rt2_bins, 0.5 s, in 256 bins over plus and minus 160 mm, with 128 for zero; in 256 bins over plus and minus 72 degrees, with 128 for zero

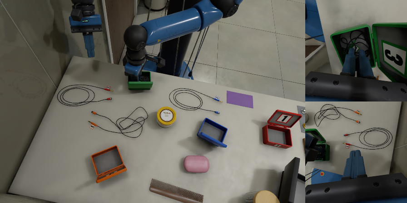R 415 -218 145, 50 26 -83, 51 -86 3, 0. L 379 -62 25, 0 2 -100, 100 -3 0, 11. Base. Camera 805 103 714, -46 -9 -89, -34 94 8

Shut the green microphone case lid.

0 128 128 128 128 128 128 242 125 129 154 129 126 123 225 128 128 128
